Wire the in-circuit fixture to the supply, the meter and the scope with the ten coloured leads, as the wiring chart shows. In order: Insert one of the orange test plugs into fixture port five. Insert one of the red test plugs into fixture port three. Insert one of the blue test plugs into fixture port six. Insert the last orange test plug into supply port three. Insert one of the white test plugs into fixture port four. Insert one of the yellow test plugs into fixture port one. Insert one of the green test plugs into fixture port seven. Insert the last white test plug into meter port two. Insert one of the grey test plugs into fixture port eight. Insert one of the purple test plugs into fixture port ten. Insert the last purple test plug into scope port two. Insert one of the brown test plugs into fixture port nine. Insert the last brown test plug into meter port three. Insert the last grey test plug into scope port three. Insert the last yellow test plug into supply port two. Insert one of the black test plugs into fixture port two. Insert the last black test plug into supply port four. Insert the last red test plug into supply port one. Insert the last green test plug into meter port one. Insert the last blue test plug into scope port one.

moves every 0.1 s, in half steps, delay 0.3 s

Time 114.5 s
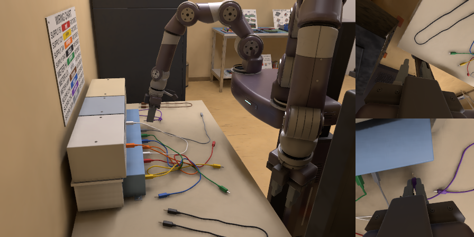C525 R462642549478597496482500598011e504523551 L562615388507598519443488582032e569498409

hold
hold
R494500500499500502500
R487498499498498507500
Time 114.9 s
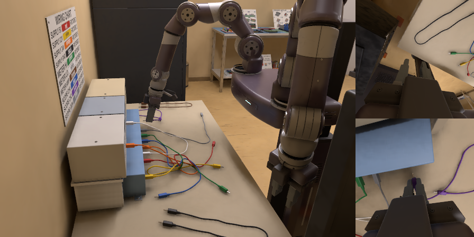C525 R462642549477597496482500598011e504523551 L562615388507598519443488582032e569498409

R487498499
R487498497499500502500
R487498497
R485498498
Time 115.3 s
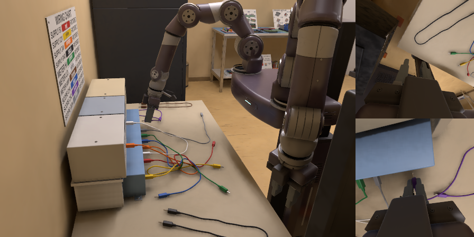C525 R459642549474597495482500598011e505524551 L562615388507598519443488582032e569498409

R485498498
R483498499
R479498498
R476498496
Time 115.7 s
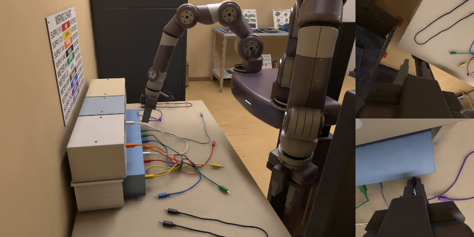C525 R457642548475597495482500598011e503525551 L562615388507598519443488582032e569498409

R474498497
R474498497
R481498497
hold
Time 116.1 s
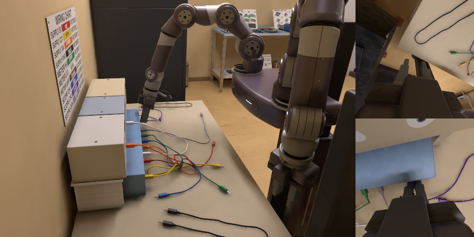C525 R454642548476597495482501598011e500525550 L563615388507598519443488582032e569498409

R487498499
R496498501
hold
R496498501
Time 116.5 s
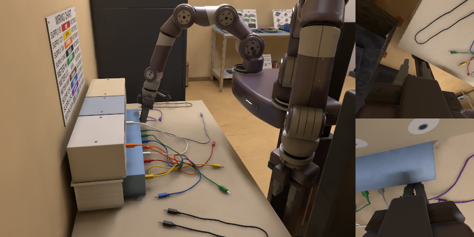C525 R454642548476597495482501598011e500525550 L563615388507598519443488582032e569498409

hold
hold
R500500500501500502519
R504500501
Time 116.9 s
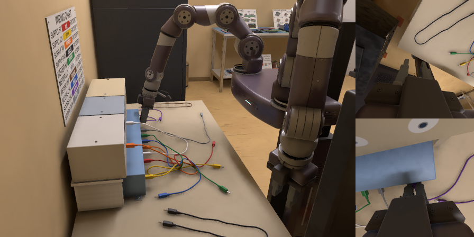C525 R454642548475597495482500598011e501525551 L562615387507598519443488582032e569498409

hold
hold
hold
hold
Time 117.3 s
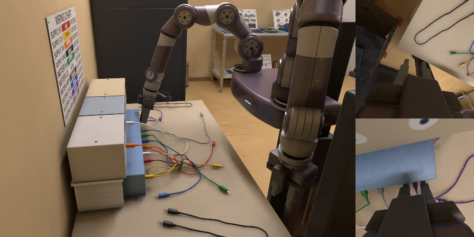C525 R455642548474597495482500598030e501525550 L562615387507598519443488582032e569498409

hold
R505492503
R509484504
R516474506500498500500
R521464509500494500500
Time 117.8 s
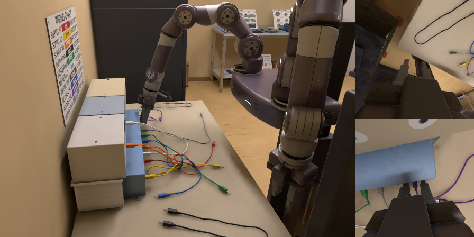C525 R455642548474597495482500598030e502524550 L562615388507598519443488582032e569498409

R527466515499484498500
R529472523501470496500
R530482533501454496500
R528496540501442496500
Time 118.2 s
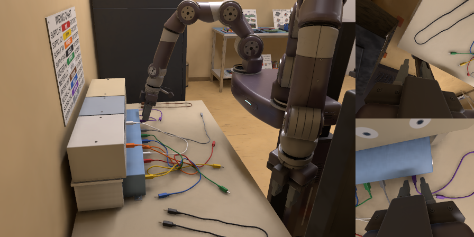C525 R458636549474596495478500598030e507519552 L562615388507598519443488582032e569498409

R527504544499436496500
R528506546499432498500
R528508546498430501500
R528510546496428501500e502520543
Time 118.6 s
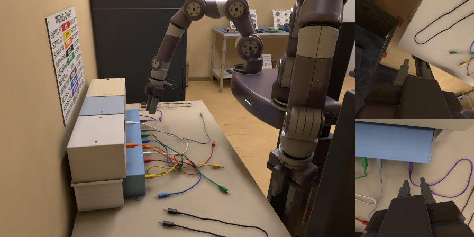C525 R464634556481597486445501583030e512519560 L562615388507598519443488582032e569498409

R527512544495432504500e495520543
R524514539493440506500e496522538
R517516531493454506500e500526529 Le499498496
R514518521497468503500
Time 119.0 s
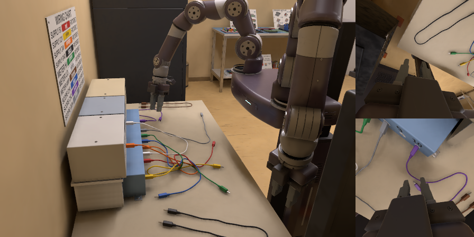C525 R470636566490597476410502544030e513524569 L562615388507598519443488582032e569498409

R510516512499482502500
R505514505
R503506503500498500500
hold
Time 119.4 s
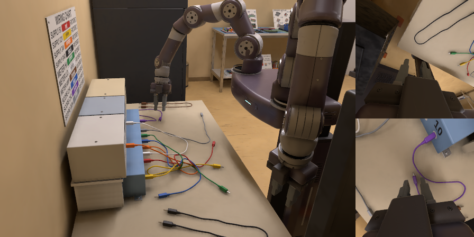C525 R473639571496595470401500514030e513529574 L562615388507598519443488582032e569498409

hold
hold
hold
hold
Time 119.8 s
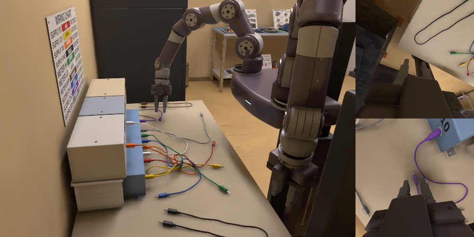C525 R474641572496595469401500512030e512530574 L562615388507598519443488582032e569498409

hold
R501500498
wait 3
R499514498
R499530496
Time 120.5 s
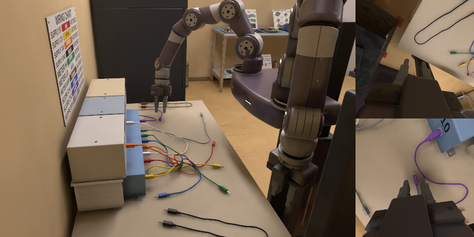C525 R473641572496595469401500512030e512530574 L562615388507598519443488582032e569498409

R501532498
R502524499
R501518502
R502514501
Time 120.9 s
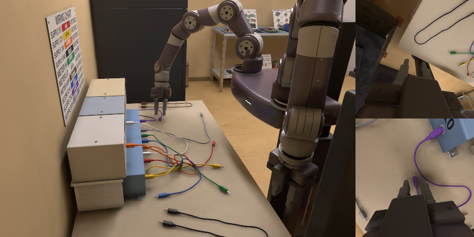C525 R473646571497595469401501512030e511534574 L562615388507598519443488582032e569498409

R502508501
R502506499
hold
R501500502
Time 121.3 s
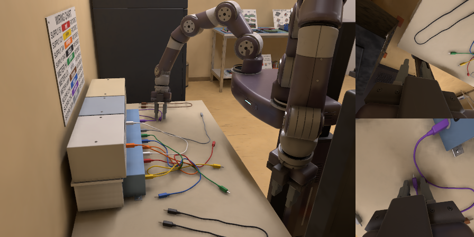C525 R473650571497595469401500512030e510537574 L562615388507598519443488582032e569498409

R501498502500500500470
hold
hold
hold
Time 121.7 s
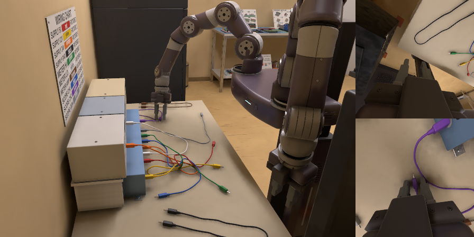C525 R473650571496595469401500512029e510537574 L562615388507598519443488582032e569498409

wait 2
R502490501
R502480499
R502464499500502500500
R501448496500506500500
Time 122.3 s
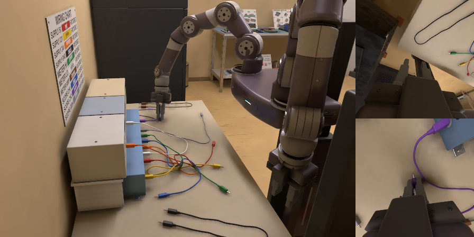C525 R473650571497595469401500512011e510537574 L562615388507598519443488582032e569498409

R497432490502518499500
R493420481503530497500
R488412472505546495500
R484408465505560496500
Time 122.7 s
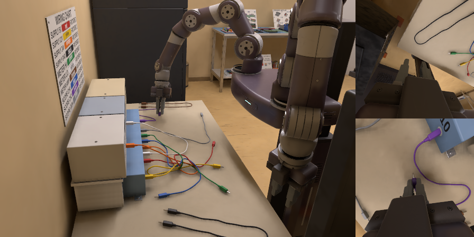C525 R473639570494595471402500519011e513527572 L562615388507598519443488582032e569498409

R480408458503570497500
R481412454502574499500
R477430446501574502500
R472452439497572503500
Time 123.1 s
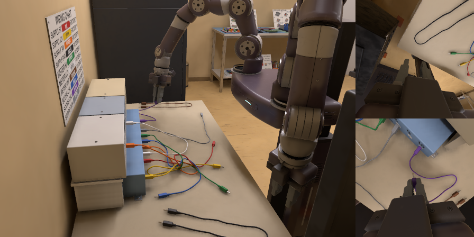C525 R470622564486597478414500552011e518514566 L562615388507598519443488582032e569498409

R465478435495566505500
R461502434495558505500
R456518446495544505500
R453526459495530505500
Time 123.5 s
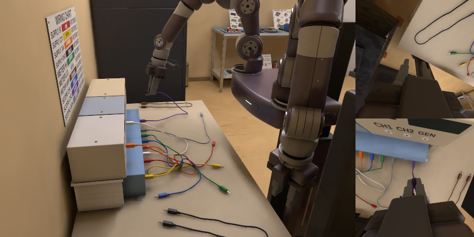C525 R463609550475596490459498591011e522501553 L562615388507598519443488582032e569498409

R458524477
R466516491499504502500
R479508498
R487502499
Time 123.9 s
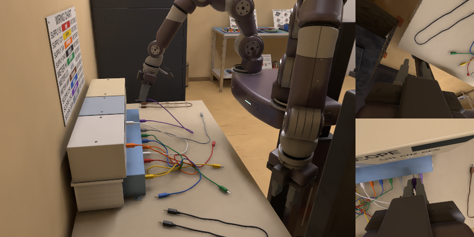C525 R454614541470595495482499598011e516504547 L562615387507598519443488582032e569498409

hold
hold
hold
hold
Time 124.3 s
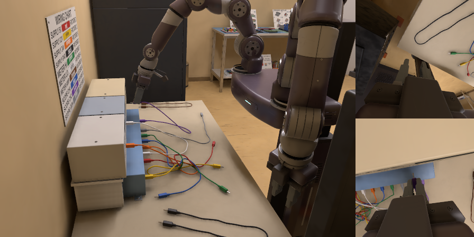C525 R449615540470595495482500598011e512508546 L562615388507598519443488582032e569498409

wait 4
R501498504
hold
hold
hold
R494500502499500502500
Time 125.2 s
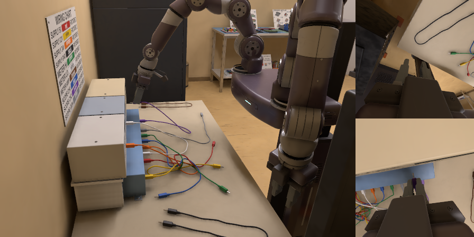C525 R449615540470595495482500598011e512508546 L562615387507598519443488582032e569498409

R488500501497500505500
R485498500
R487496499499500502500
R487498497
R487500497
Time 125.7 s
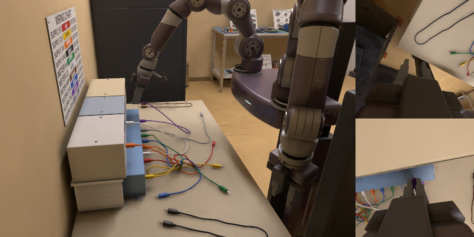C525 R447616540468595494482500598011e511509547 L562615387507598519443488582032e569498409

R485498498
R483496499
R479498500
R479498500
